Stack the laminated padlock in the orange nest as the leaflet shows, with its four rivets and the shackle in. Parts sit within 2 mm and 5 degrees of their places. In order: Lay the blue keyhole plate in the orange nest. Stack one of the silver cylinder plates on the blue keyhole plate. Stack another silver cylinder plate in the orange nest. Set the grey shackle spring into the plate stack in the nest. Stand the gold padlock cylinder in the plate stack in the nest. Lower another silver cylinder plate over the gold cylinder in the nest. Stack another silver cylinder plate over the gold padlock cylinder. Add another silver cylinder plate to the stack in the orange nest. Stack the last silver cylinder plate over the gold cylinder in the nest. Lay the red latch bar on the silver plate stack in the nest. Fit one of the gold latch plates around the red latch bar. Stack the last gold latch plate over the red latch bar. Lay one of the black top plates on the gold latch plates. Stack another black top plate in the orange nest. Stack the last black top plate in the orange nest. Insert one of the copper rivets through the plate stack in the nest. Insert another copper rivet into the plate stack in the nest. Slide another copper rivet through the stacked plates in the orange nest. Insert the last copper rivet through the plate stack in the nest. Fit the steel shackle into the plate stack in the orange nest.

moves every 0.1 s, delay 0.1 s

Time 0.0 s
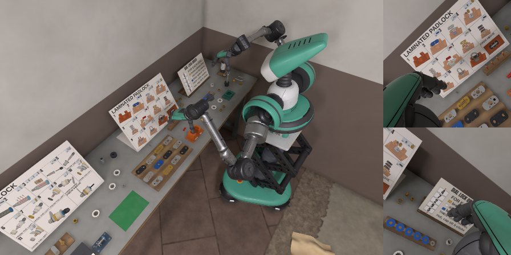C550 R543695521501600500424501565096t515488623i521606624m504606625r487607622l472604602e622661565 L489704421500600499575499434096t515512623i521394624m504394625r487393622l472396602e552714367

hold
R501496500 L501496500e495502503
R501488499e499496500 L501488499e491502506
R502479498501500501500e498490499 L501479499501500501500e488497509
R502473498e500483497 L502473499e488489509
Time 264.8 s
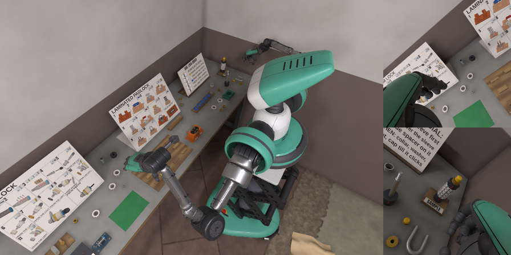C550 R606747604499600499418499557010t517529606i518564608m506543574r490540566l479539559e658683517 L455686350501600500582499442096t515512623i521394624m504394625r487393622l472396602e512706309

R503551502
R500545500501500499500
R500538499
R500528499
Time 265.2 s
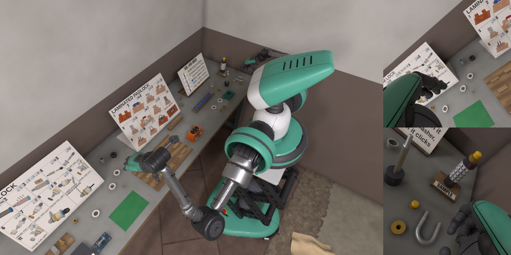C550 R606767605500600500418500557010t517529606i518565608m506543575r490540566l479539560e653687520 L455686350501600500582499442096t515512623i521394624m504394625r487393622l472396602e512706309

R500519500
R500509500
hold
hold
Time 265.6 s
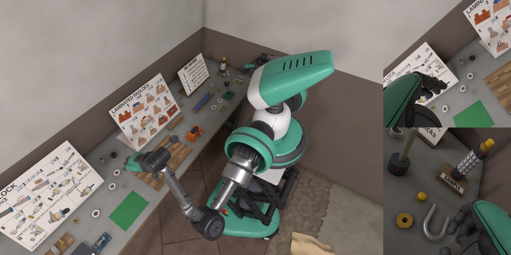C550 R607772605500600500418500558010t517529606i518565608m506543575r490540566l479539560e651688521 L455686350501600500582499442096t515512623i521394624m504394625r487393622l472396602e512706309

hold
R500500500
R498501499
R495504499
R492508498
R491512498
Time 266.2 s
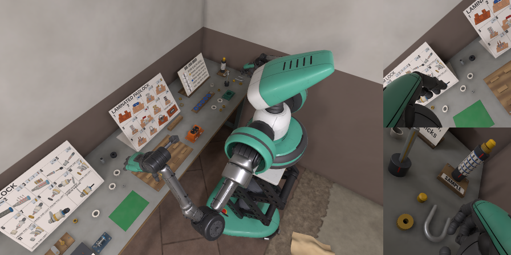C550 R605773605500600500418500558010t517529606i518565608m506543575r490540566l479539560e650689521 L455686350501600500582499442096t515512623i521394624m504394625r487393622l472396602e512706309

R492515498
R495516498500499500500
R498514499
R499511500
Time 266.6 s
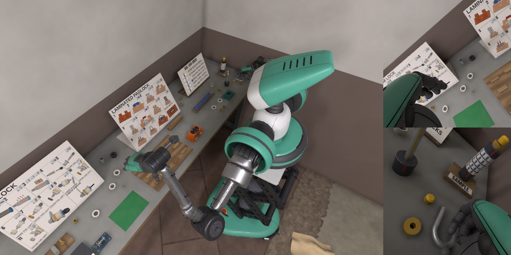C550 R602779604500600500418500557010t517529606i518565608m506543575r490540566l479539560e646692523 L455686350501600500582499442096t515512623i521394624m504394625r487393622l472396602e512706309

R500507500
hold
hold
Rt500502500i500498500
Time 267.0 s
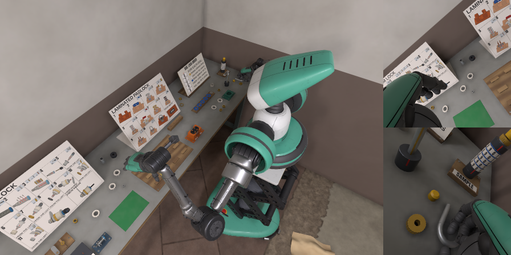C550 R602782604500600500418500557010t517529606i518565607m506543575r490540566l479539560e646693523 L455686350501600500582499442096t515512623i521394624m504394625r487393622l472396602e512706309

Rt500505500i500496500
hold
Ri500496501
Ri500496501
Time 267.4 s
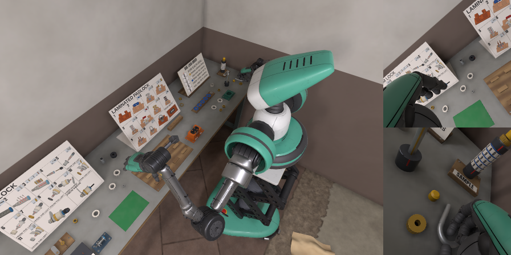C550 R602782604500600500418500557004t517534606i518561607m506543574r490540566l479539560e646693523 L455686350501600500582499442096t515512623i521394624m504394625r487393622l472396602e512706309

Rt500501500i500496500
Rt500502500i500495500
Rt500503500i500495500
Ri500495500
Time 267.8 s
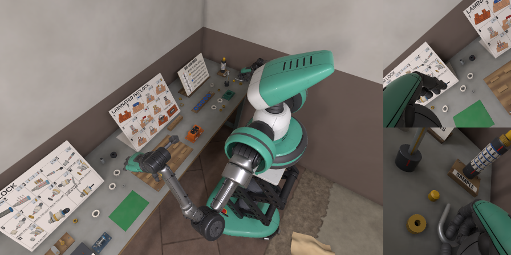C550 R602782604500600500418500557000t517535606i518557608m506543574r490540566l479539560e646693523 L455686350501600500582499442096t515512623i521394624m504394625r487393622l472396602e512706309

Rt500498500i500499500
Rt501501498i501497498m500500499r500500499l500500499
Rt501505496i501495496m500500497r500500497l501500497
Rt501508496i501493496
Rm500500497r500500497
